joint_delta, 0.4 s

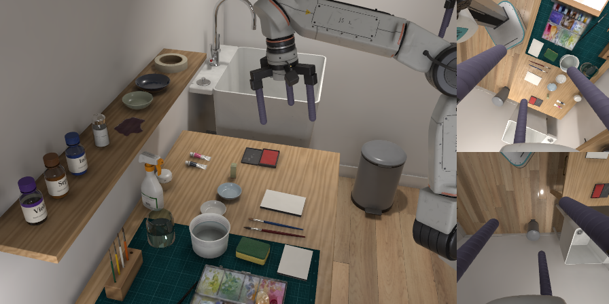R joints 164 30 49 72 78 156 145, 485 -241 608, 0 0 -100, 0 100 0, 116. L joints 166 -8 -48 78 68 -142 -2, 424 445 542, -19 -11 -98, 20 97 -14, 116. Torso joints 606. Camera -304 1072 1075, 70 -44 -57, -52 -85 2

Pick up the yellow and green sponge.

R500501501501500500501500 L495583604518415507435500
